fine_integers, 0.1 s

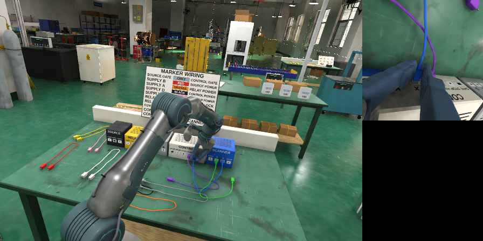R 577 -314 847, 6 30 -95, 21 93 31, 13. Base. Camera -337 -197 1481, 91 -3 -41, 0 -100 8
57669,-31388,84728,3353,30590,4862,1331,0,0,0

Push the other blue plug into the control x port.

58314,-31510,84712,3336,30533,4825,37,3,-3,-1
